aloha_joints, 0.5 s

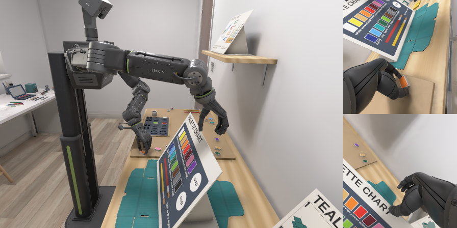R joints 103 56 -116 50 118 -58 -24, 609 -492 290, -16 1 -99, 97 21 -15, 47, tips 13 9 104, 18 69 105, 3 69 105, -11 69 102, -23 71 91. L joints 45 -8 -99 81 11 -65 67, 342 -221 26, 0 0 -100, -79 62 0, 15, tips 13 -20 104, 13 -58 105, 6 -37 61, -8 -34 54, -18 -33 49. Torso joints 866. Base. Camera 478 -1075 563, 0 93 -36, 100 1 3
[0.779, -0.141, -1.729, 1.411, 0.200, -1.135, 1.175, 0.19, 0.013, -0.020, 0.104, 0.013, -0.058, 0.105, 0.006, -0.037, 0.061, -0.008, -0.034, 0.054, -0.018, -0.033, 0.049, 1.801, 0.985, -2.022, 0.879, 2.066, -1.010, -0.425, 0.58, 0.013, 0.009, 0.104, 0.018, 0.069, 0.105, 0.003, 0.069, 0.105, -0.011, 0.069, 0.102, -0.023, 0.071, 0.091, 0.866, 0.000, 0.000, 0.000]

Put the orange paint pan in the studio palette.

[0.766, 0.074, -1.632, 1.705, 0.154, -1.324, 1.234, 0.00, 0.014, -0.033, 0.102, 0.014, -0.045, 0.102, 0.006, -0.037, 0.056, -0.008, -0.034, 0.051, -0.018, -0.033, 0.045, 1.803, 0.984, -2.023, 0.882, 2.064, -1.010, -0.422, 0.58, 0.012, 0.010, 0.104, 0.018, 0.069, 0.105, 0.003, 0.069, 0.105, -0.010, 0.069, 0.102, -0.023, 0.070, 0.091, 0.866, 0.000, 0.000, 0.000]
